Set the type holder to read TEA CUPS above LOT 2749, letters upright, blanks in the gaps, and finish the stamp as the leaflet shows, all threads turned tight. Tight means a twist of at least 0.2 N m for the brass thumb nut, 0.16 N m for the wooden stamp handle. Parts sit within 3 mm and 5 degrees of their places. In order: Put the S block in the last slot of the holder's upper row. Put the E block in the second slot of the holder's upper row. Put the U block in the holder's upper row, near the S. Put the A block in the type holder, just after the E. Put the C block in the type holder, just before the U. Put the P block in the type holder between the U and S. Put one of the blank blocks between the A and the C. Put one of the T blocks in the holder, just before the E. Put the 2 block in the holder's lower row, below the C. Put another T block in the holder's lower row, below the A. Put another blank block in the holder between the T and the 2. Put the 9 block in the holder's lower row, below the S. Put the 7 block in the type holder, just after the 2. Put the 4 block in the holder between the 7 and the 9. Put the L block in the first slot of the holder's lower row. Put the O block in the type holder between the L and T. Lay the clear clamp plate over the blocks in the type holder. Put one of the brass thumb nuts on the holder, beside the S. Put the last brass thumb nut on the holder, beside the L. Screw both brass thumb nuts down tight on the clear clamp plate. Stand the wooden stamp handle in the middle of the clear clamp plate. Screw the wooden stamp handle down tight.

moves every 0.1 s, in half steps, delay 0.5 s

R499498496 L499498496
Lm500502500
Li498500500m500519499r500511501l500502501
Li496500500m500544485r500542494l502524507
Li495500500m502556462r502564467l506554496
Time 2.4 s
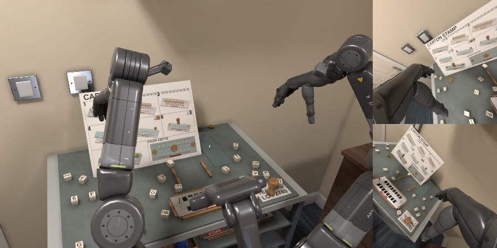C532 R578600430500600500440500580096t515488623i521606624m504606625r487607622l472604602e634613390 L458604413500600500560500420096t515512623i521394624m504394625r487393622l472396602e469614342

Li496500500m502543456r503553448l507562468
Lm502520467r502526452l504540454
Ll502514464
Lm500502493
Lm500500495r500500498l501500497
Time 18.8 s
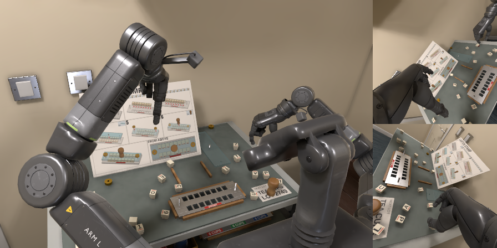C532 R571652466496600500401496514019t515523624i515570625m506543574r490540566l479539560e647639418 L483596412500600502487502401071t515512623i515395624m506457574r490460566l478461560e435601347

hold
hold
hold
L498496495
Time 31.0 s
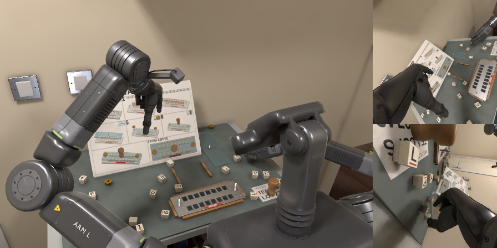C532 R568668473467557576408500460021t515522624i515572625m507543574r490540566l479539560e668643404 L478603419500600500478500402071t515512623i515395624m506457574r490460566l478461560e429606356

R498474499495500497500t501505499i501495499m500500499l500500499
R498470504478500491500t500501500i500498500m499500500l500499500
R496476509459498484500t500504499i500496499l500500499
R494484513442498478500t500498500i500502500l500499500
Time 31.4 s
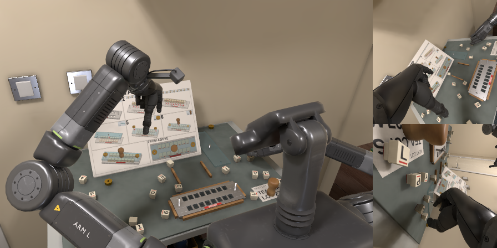C532 R568666473467557576408500460021t515522624i515572625m507543574r490540566l479539560e668643404 L478603419500600500478500402071t515512623i515395624m506457574r490460566l478461560e429606356

R493488514431498473500i500501500
R492492516428496469500t500498501
R491498513432494471500e398480577
R493504510441496475500l500501500
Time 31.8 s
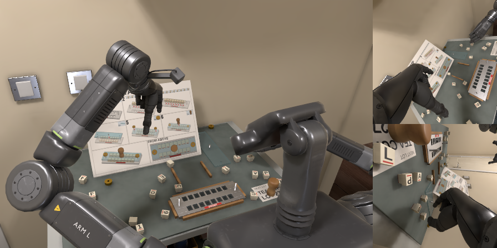C532 R568662474470570565409499459017t515525624i515569625m506543574r490540566l479539560e663645411 L479603419500600500478500402071t515512623i515395624m506457574r490460566l478461560e429606356

R496510507452498479500
R498520504471498486500
R499522502
R501514498
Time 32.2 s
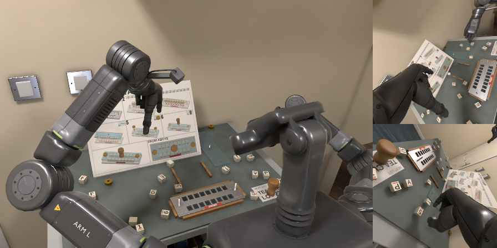C532 R567663476486597521410496458019t515523624i516570625m506543574r490540566l478538559e643645428 L478603419500600500478500402071t515512623i515395624m506457574r490460566l478461560e429606356

hold
R499498497
hold
R499500497
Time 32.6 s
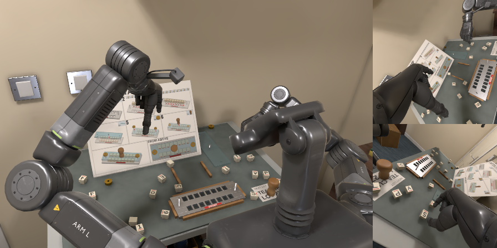C532 R566666476496600498410495457018t515523625i516570625m506543574r490540566l478539559e633644434 L478603419500600500478500402071t515512623i515395624m506457574r490460566l478461560e429605356

R503506495
R504516491
R504526491
R504530493
R503526495
